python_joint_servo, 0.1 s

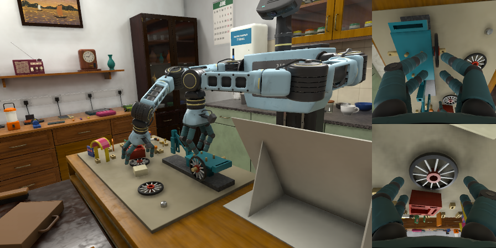R joints 90 45 -112 77 -105 83 -141, 540 -376 46, -2 -40 -91, 100 -4 0, 99, tips 18 -58 131, 19 58 131, -19 58 131, -19 -58 131. L joints 86 6 -85 75 -94 92 63, 481 -46 145, -2 -3 -100, 99 -11 -1, 22, tips 19 19 131, 19 -19 131, -19 -19 131, -19 18 131. Torso joints 711. Base. Camera 969 525 404, -60 -77 -23, -78 62 -6
right.servo_j([1.569, 0.777, -1.954, 1.342, -1.829, 1.444, -2.460])
right.gripper.move(0.099)
right.move_thumb(0.018, -0.058, 0.131)
right.move_index(0.019, 0.058, 0.131)
right.move_middle(-0.019, 0.058, 0.131)
right.move_ring(-0.019, -0.058, 0.131)
left.servo_j([1.496, 0.098, -1.482, 1.306, -1.642, 1.606, 1.097])
left.gripper.move(0.022)
left.move_thumb(0.019, 0.019, 0.131)
left.move_index(0.019, -0.019, 0.131)
left.move_middle(-0.019, -0.019, 0.131)
left.move_ring(-0.019, 0.018, 0.131)
torso.move(0.711)
base.move(0.000, 0.000, 0.000)

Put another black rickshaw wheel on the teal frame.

right.servo_j([1.545, 0.771, -1.959, 1.324, -1.838, 1.417, -2.458])
right.gripper.move(0.092)
right.move_thumb(0.018, -0.052, 0.131)
right.move_index(0.019, 0.052, 0.131)
right.move_middle(-0.019, 0.052, 0.131)
right.move_ring(-0.019, -0.052, 0.131)
left.servo_j([1.523, 0.205, -1.423, 1.530, -1.630, 1.577, 1.035])
left.move_ring(-0.019, 0.019, 0.131)
